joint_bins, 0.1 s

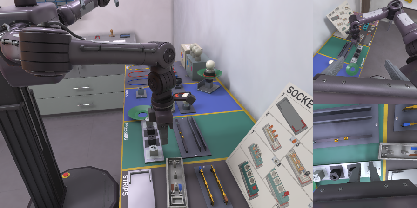R joints 107 60 -118 95 -76 7 -54, 485 -352 876, 0 0 -100, -4 -100 0, 21. L joints 109 43 -47 127 -72 29 -57, 318 -28 1272, 17 -75 -64, -97 -22 0, 110. Torso joints 687. Base. Camera 396 -962 1347, 10 87 -48, 99 -14 -5

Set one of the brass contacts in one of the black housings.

124 114 130 112 130 133 127 55 128 128 128 128 128 128 128 255 128 128 128 128
